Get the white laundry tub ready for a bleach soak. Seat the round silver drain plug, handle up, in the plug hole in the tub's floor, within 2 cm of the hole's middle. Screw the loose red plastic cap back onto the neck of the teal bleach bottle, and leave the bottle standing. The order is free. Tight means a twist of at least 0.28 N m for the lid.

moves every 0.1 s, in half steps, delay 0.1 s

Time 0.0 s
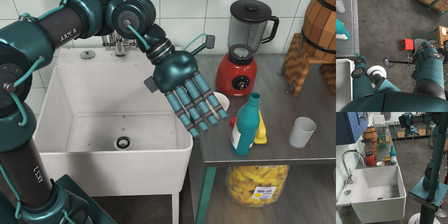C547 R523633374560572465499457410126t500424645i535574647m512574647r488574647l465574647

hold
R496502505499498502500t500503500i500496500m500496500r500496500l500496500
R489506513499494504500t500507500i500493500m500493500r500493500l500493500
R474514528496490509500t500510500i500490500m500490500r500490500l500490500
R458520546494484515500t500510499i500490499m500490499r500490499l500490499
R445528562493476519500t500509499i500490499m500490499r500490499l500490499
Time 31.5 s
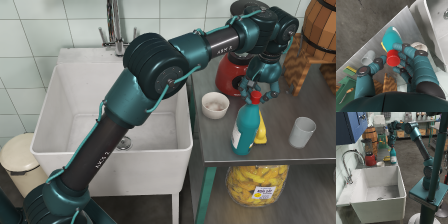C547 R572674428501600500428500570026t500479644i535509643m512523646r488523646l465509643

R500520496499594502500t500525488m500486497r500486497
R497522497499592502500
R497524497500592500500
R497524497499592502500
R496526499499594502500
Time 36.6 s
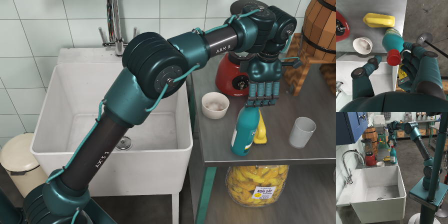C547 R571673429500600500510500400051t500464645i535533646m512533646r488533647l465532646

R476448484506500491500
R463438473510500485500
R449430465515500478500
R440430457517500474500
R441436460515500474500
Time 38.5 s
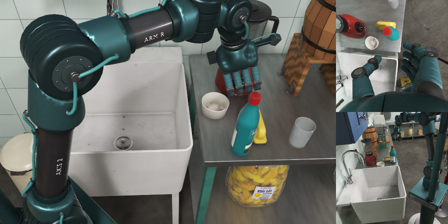C547 R552646416529594518512515402051t500464645i535533646m512533646r488533647l465533646

done
